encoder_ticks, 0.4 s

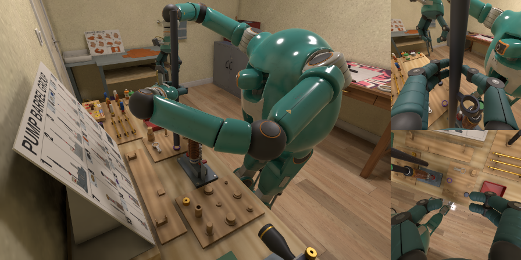R joints 110 77 -81 112 -68 71 -66, 454 -159 338, 17 30 -94, 57 -81 -15, 45, tips 0 -32 130, 12 30 130, -12 31 130. L joints 71 47 -43 75 -31 84 -166, 453 43 351, -46 -87 -18, -89 46 2, 17, tips 0 17 144, 12 -17 146, -12 -17 146. Torso joints 475. Base. Camera 542 733 617, -19 -82 -54, -97 23 -1
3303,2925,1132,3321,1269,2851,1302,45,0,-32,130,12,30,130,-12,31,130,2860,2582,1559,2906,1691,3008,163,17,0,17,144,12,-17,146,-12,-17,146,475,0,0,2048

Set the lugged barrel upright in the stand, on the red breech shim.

3300,2923,1130,3320,1269,2849,1301,46,0,-32,129,12,31,130,-12,31,131,2778,2510,1657,2935,1687,3033,183,3,0,-6,132,12,0,138,-12,2,138,476,0,0,2048
